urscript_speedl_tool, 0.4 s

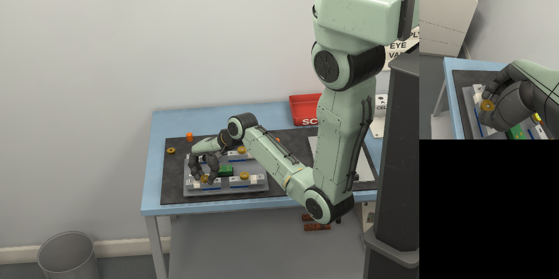R -109 1146 1415, -9 99 -4, -75 -5 66, 24, tips 20 35 149, 31 77 150, 8 79 150, -14 48 80. Base. Camera 1222, -5 58 81, 100 8 0

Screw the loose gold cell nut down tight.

speedl(in_tool([0.000, 0.001, 0.000, 0.00, 0.00, 0.00]), a=5)
rq_move(242)
set_thumb([0.004, 0.028, -0.009])
set_index([-0.002, -0.013, -0.004])
set_middle([-0.001, -0.016, -0.005])
set_ring([0.000, 0.000, -0.008])
set_base([0.000, 0.000, 0.000])
